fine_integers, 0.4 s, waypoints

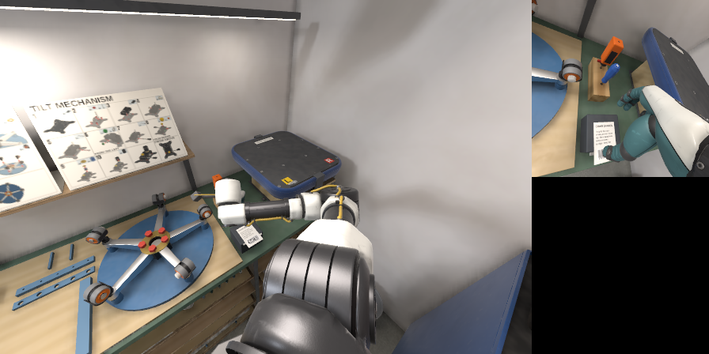R 360 -488 247, -1 1 -100, 50 -87 -2, 74, tips 15 2 124, 24 91 126, 6 91 126, -10 40 66, -21 39 59. Base. Head -65 38. Camera 29 -86 813, 33 -72 -61, -91 -42 0
36027,-48762,24743,-30192,-8106,53,7405,1516,217,12425,2369,9096,12559,641,9147,12556,-1006,3992,6574,-2116,3879,5947,0,0,0,-11414,6549

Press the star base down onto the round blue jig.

35828,-48641,24831,-30193,-8101,54,7379,1516,239,12427,2410,9149,12566,636,9187,12551,-1009,3991,6571,-2088,3882,5962,0,0,0,-11413,6548
